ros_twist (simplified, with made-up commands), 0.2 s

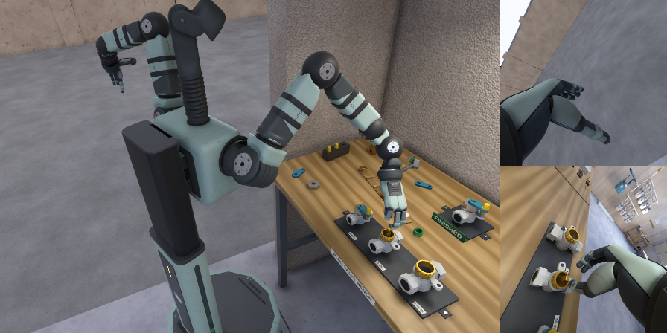R 317 -500 134, -2 2 -100, -68 -73 0, 25, tips 13 20 104, 20 58 105, 5 58 105, -8 34 55. L 74 630 315, 0 3 -100, -31 -95 -3, 81, tips 13 10 103, 18 -89 104, 3 -89 105, -11 -90 102. Base. Camera -384 -748 810, 52 63 -58, 74 -67 -7

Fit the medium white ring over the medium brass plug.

right_twist: {linear: {x: -0.002, y: 0.002, z: 0.014}, angular: {x: 0.00, y: 0.00, z: 0.00}}
right_gripper: {position: 0.025}
right_thumb: {thumb_x: 0.000, thumb_y: 0.000, thumb_z: 0.000}
right_index: {index_x: 0.000, index_y: 0.000, index_z: 0.000}
right_middle: {middle_x: 0.000, middle_y: 0.000, middle_z: 0.000}
right_ring: {ring_x: 0.000, ring_y: 0.000, ring_z: 0.000}
left_twist: {linear: {x: -0.001, y: -0.001, z: 0.012}, angular: {x: 0.00, y: 0.00, z: 0.00}}
left_gripper: {position: 0.081}
left_thumb: {thumb_x: 0.000, thumb_y: 0.000, thumb_z: 0.000}
left_index: {index_x: 0.000, index_y: 0.000, index_z: 0.000}
left_middle: {middle_x: 0.000, middle_y: 0.000, middle_z: 0.000}
left_ring: {ring_x: 0.000, ring_y: 0.000, ring_z: 0.000}
cmd_vel: {linear: {x: 0.000, y: 0.000}, angular: {z: 0.00}}
